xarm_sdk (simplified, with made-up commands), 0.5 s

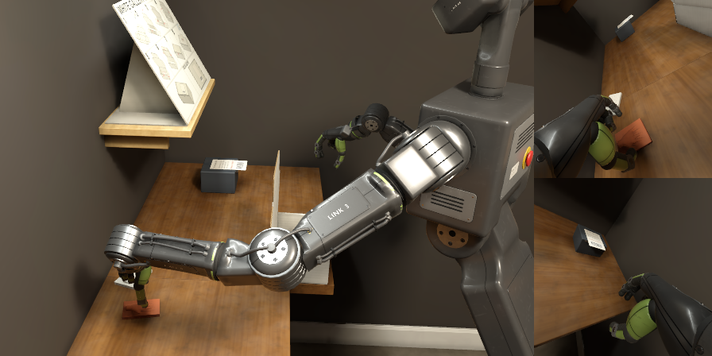R 525 -266 929, 21 -3 -98, 97 -12 21, 50, tips 15 14 124, 24 79 125, 6 79 126, -10 41 66, -22 39 60. L 528 476 848, 2 -4 -100, -73 69 -5, 43, tips 15 -7 118, 15 -87 119, 6 -44 74, -10 -40 66, -21 -39 59. Base. Camera -285 1125 1593, 55 -73 -42, -79 -61 3
right.set_servo_cartesian([525.0, -265.9, 928.7, 167.7, 0.5, 82.8])
right.set_gripper_position(443)
right.move_thumb(15.2, 14.1, 124.3)
right.move_index(23.5, 79.1, 124.9)
right.move_middle(5.9, 79.3, 125.7)
right.move_ring(-9.6, 40.7, 66.1)
right.move_little(-21.7, 39.2, 59.8)
left.set_servo_cartesian([528.4, 475.6, 847.9, -177.3, -0.9, -133.4])
left.set_gripper_position(379)
left.move_thumb(15.1, -7.4, 118.3)
left.move_index(15.2, -86.6, 119.4)
left.move_middle(6.3, -43.7, 73.8)
left.move_ring(-9.9, -40.5, 66.4)
left.move_little(-21.5, -39.0, 59.1)
base.move(0.0, 0.0, 0.0)

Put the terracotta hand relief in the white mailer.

right.set_servo_cartesian([525.2, -265.5, 928.7, 167.7, 0.4, 82.8])
right.set_gripper_position(442)
right.move_thumb(15.3, 13.9, 124.3)
right.move_index(23.5, 79.2, 124.9)
right.move_middle(6.0, 79.4, 125.7)
right.move_ring(-9.6, 40.7, 66.2)
right.move_little(-21.6, 39.2, 59.9)
left.set_servo_cartesian([530.7, 481.6, 842.1, -177.0, -0.2, -132.9])
left.set_gripper_position(384)
left.move_thumb(15.1, -7.3, 118.3)
left.move_middle(6.3, -44.3, 73.2)
left.move_ring(-9.9, -40.6, 66.4)
left.move_little(-21.2, -39.1, 59.1)
